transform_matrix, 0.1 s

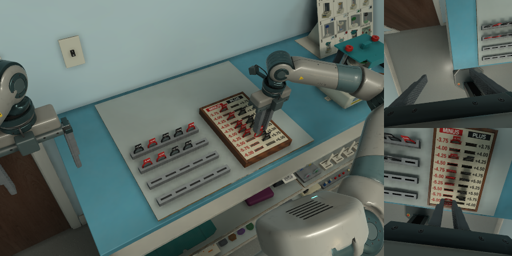R 494 -345 131, 0 0 -100, -1 -100 0, 23. L 502 318 328, 0 0 -100, 0 -100 0, 128. Base. Camera 21 271 917, 55 -38 -74, -52 -85 5
right matrix: 1.000 -0.013 -0.001 0.494 -0.013 -1.000 0.001 -0.345 -0.001 -0.001 -1.000 0.131; gripper: 0.023
left matrix: 1.000 0.001 -0.002 0.502 0.001 -1.000 0.001 0.318 -0.002 -0.001 -1.000 0.328; gripper: 0.128
base: 0.000 0.000 0.000

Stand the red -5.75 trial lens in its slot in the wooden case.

right matrix: 1.000 -0.013 0.001 0.494 -0.013 -1.000 0.001 -0.344 0.001 -0.001 -1.000 0.108; gripper: 0.000
left matrix: 1.000 0.001 -0.002 0.502 0.001 -1.000 -0.001 0.318 -0.002 0.001 -1.000 0.328
